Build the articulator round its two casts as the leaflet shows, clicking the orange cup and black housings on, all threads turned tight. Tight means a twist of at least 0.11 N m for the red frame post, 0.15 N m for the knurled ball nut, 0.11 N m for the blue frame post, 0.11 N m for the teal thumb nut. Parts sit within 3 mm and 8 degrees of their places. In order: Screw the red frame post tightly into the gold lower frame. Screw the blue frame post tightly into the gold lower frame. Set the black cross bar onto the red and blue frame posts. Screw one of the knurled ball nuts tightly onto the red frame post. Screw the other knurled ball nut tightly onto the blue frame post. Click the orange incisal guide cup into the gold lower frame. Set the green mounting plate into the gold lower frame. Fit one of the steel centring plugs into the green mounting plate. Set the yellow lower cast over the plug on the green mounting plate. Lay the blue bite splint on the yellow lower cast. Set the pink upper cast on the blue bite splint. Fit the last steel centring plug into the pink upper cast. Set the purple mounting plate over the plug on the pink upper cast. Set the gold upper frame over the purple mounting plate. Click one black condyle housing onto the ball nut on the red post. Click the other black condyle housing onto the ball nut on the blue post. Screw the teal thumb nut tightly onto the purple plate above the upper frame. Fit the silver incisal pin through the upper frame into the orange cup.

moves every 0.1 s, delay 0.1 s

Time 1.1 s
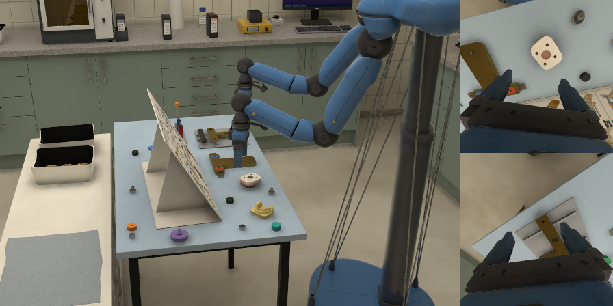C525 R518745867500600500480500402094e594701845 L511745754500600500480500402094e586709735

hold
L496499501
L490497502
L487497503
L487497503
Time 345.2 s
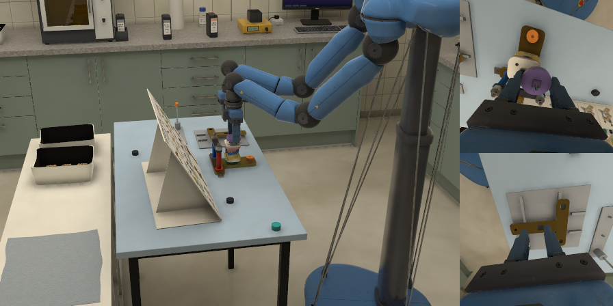C525 R501744854500600500404500473033e577699835 L505736787501600500523500403057e571695745

L497505514500501501500
L499508506
L500506502
L500502500
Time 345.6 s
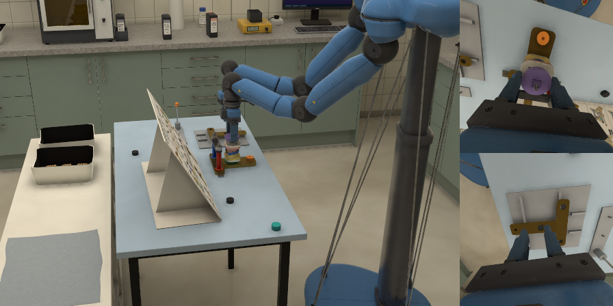C525 R501744854500600500404500473033e577698835 L503739793500600500522499402057e569691749

hold
hold
hold
hold
hold
L500499499
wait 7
L501501500501501500500
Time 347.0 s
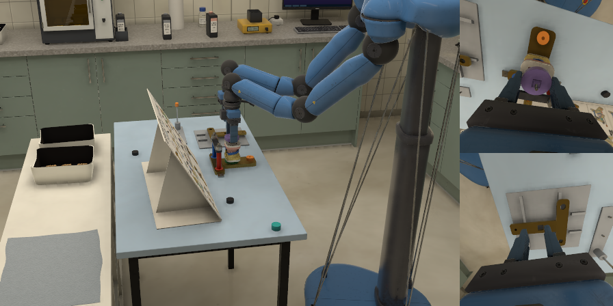C525 R501744854500600500404500473033e577698835 L503739792500600500522500402057e569691749

L501502500
L501504500
L501505500
L501505500
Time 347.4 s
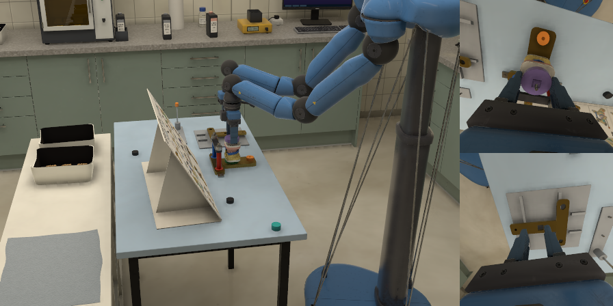C525 R501744854500600500404500473033e577698835 L504741793500600500521500402057e570692748

L500505500
L500506500
L500500500
hold
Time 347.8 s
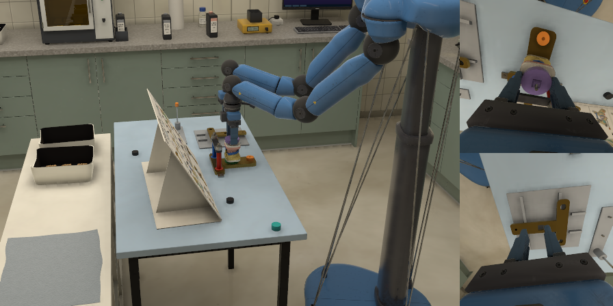C525 R501744854500600500404500473033e577698835 L504741792500600500521500402057e569691748

hold
hold
hold
hold
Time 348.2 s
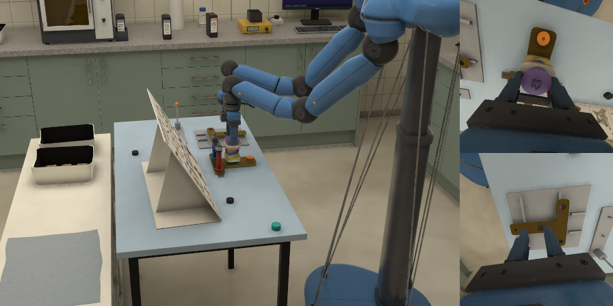C525 R501744854500600500404500473033e577699835 L503741793500600500521500402057e569692748

L501497499
L500495499500503500500
L500496500500517500500
L500498500500533500500
